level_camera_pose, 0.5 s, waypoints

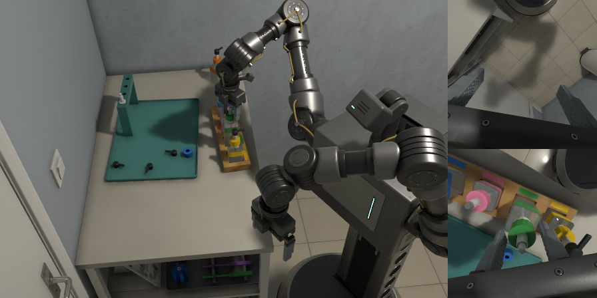R -15 1123 1304, 0 100 0, 71 0 -71, 49. L 85 998 670, 0 100 0, 58 0 -82, 110. Base. Camera 1289, -3 71 71, 100 4 0
R496781576500600500571500429049 L521750418500600500558500418110 B500500500

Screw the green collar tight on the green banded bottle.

R496781576500600500593500537049
